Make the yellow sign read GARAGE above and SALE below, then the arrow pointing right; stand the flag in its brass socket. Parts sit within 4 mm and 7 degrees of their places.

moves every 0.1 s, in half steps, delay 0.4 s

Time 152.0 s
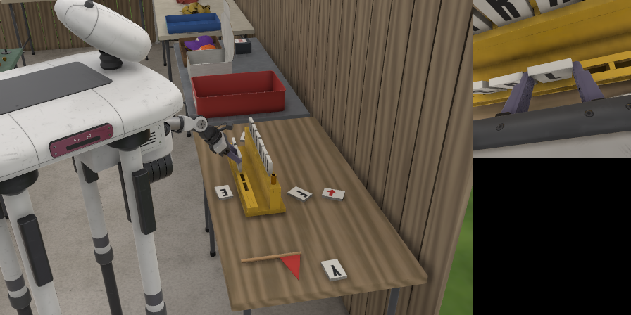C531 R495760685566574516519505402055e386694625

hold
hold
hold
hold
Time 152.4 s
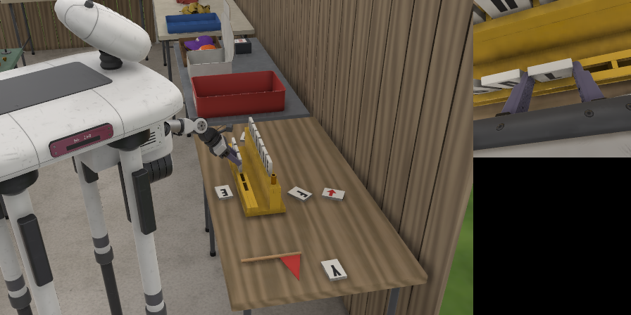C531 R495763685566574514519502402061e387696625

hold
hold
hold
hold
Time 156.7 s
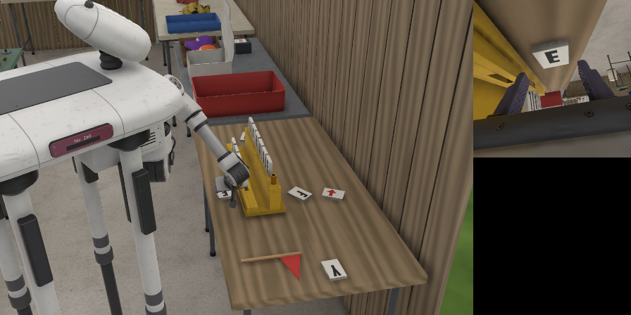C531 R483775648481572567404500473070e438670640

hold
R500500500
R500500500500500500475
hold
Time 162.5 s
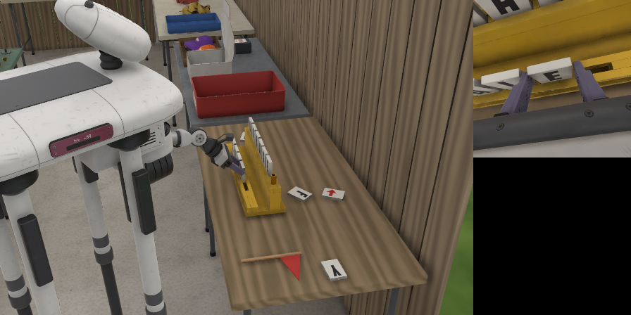C531 R498763669570570516519503402058e379707617

R476466494496496501500
R492446491482486500500
R519432489467474498512
R549424488455462499500
R574420488445452499500
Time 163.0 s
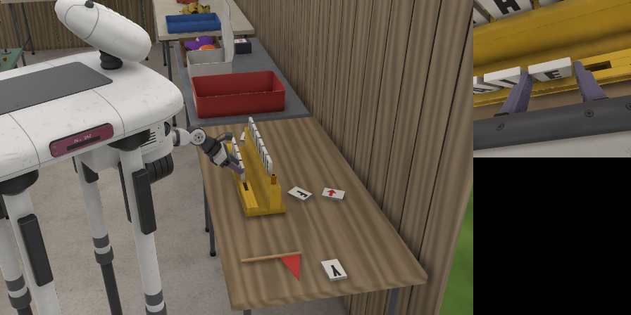C531 R496760668570570516519503402058e378706617

R583418488440448500500
R583420488442446502500
R585428487440444503500
R588442487439440504500
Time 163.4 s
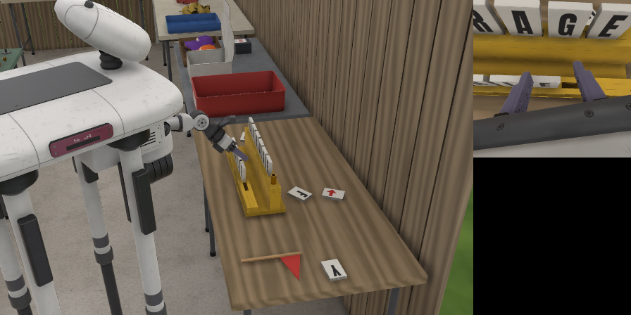C531 R505743666567574511544472415066e384694623

R591468487438438507500
R592494486438436507500
R592526486440434509500
R588552487442436512500
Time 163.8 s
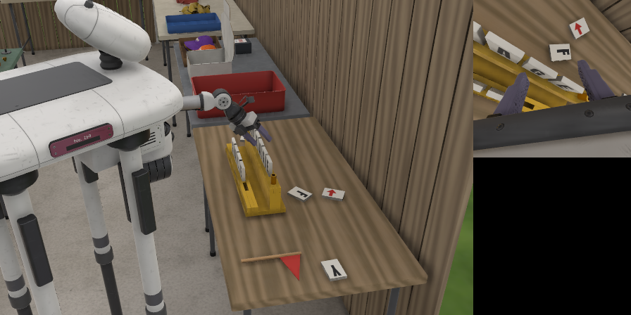C531 R523728663562578503572444460070e401682634

R583570488446438514500
R582580489449438514500
R581582488452440514500
R578582487453440516500
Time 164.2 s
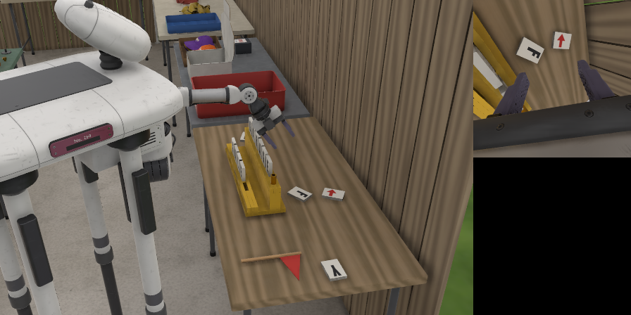C531 R543733661557582495580446524070e423679640

R572578490457444517500
R565570490464450517500
R553558492472460513500
R539548494479470509500
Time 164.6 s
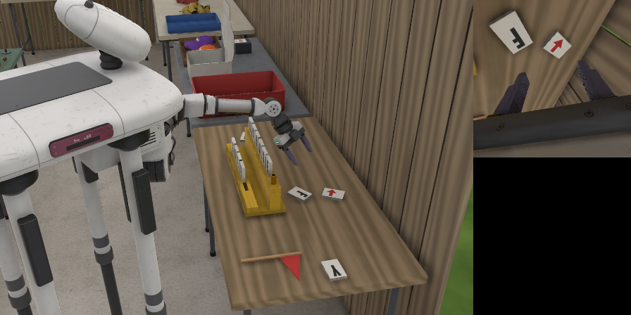C531 R560750658552585488562473573070e445685640

R526536497488480505500
R516526497494490502500
R507512499
hold
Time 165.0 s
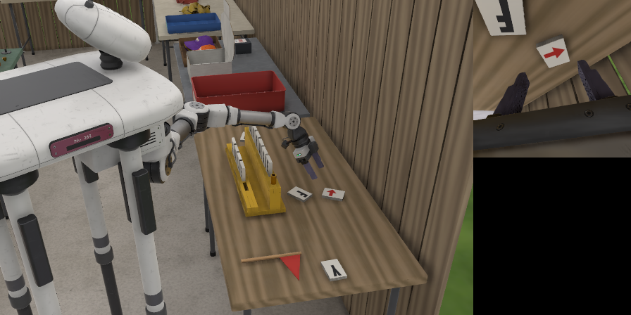C531 R572763657547587483538497592070e462692636

hold
hold
hold
R509522495
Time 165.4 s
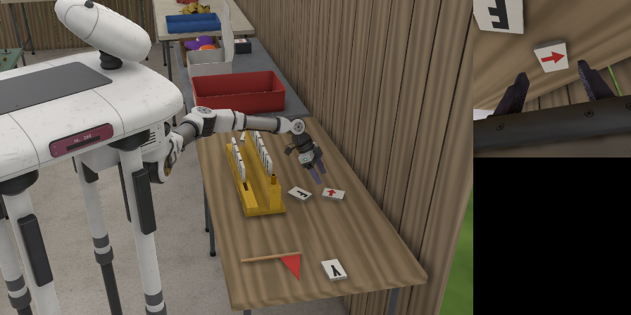C531 R574767657547587483534500594070e465694635

R516544492
R521558491500498500500
R520558493
R515548493
R507534496
R503518500
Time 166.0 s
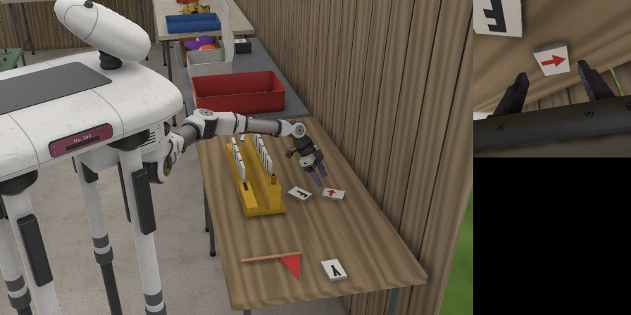C531 R577773656547587483534500594070e469699633

hold
hold
R500498500500500500475
hold
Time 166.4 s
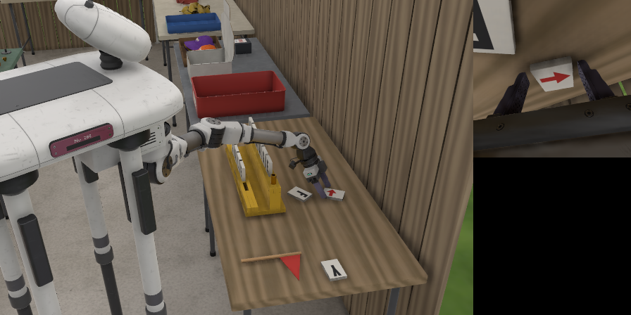C531 R579782655547587483533500594070e473704630

hold
hold
hold
hold
hold
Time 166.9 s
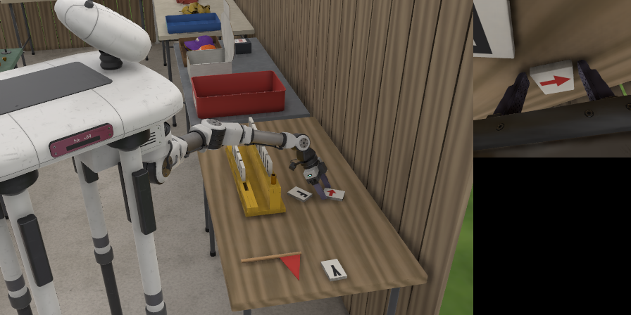C531 R579782654547586483533500594066e473704630

hold
R497478500502504499500
R492454499506508498500
R474430500516520492500
R456418500526534484500
R442406499535546479500
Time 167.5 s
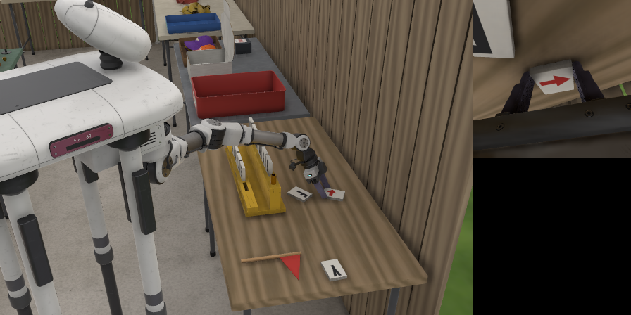C531 R579782654547586483534500594055e472703631

R436398496542552478500
R434396495545552479500
R432398497546552480500e392458511
R431404498550554482500
